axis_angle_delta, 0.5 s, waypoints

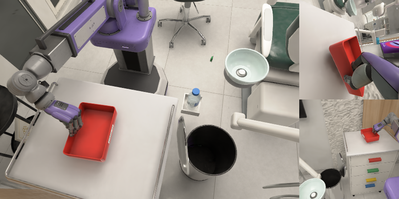R 659 94 983, 51 6 -86, -26 96 -9, 0, tips 16 40 122, 21 53 120, 5 51 122, -12 48 119, -28 51 106. Camera 787 466 1648, -41 -17 -90, -24 97 -8

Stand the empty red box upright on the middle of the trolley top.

position: 0.0 -0.4 -3.5; rotation: 0.33 0.26 -0.91 0.5; gripper: 0.1; thumb: -0.1 2.4 -1.1; index: -0.2 -1.8 -0.8; middle: 0.0 -0.3 -0.2; ring: 0.1 -0.7 -0.4; little: 0.0 0.0 0.0
